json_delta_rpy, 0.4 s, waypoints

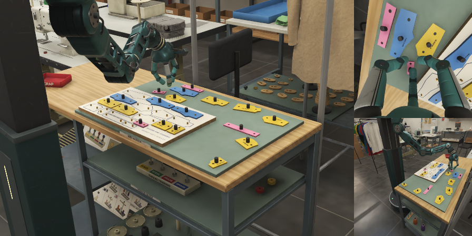R 595 298 72, 13 -1 -99, -99 -4 -13, 24, tips 0 -20 153, 17 10 153, -18 10 152. Base. Camera -480 -1097 725, 56 71 -42, 77 -64 -5

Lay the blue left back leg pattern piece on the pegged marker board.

{"arm": {"position": {"x": 59.5, "y": -23.5, "z": -9.0}, "rotation": {"roll": 0.9, "pitch": 1.3, "yaw": 12.9}, "index": {"index_x": 0.1, "index_y": -0.1, "index_z": 0.1}, "middle": {"middle_x": 0.4, "middle_y": -0.2, "middle_z": 0.0}}}
